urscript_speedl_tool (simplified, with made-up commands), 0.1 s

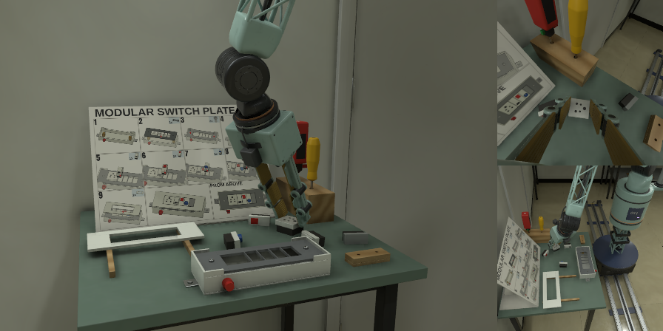R 95 297 947, 32 88 35, 75 0 -67, 49. Camera 344, 0 20 98, 100 -1 0

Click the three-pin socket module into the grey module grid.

speedl(in_tool([0.019, 0.000, -0.035, 0.01, 0.01, 0.06]), a=5)
rq_move(199)
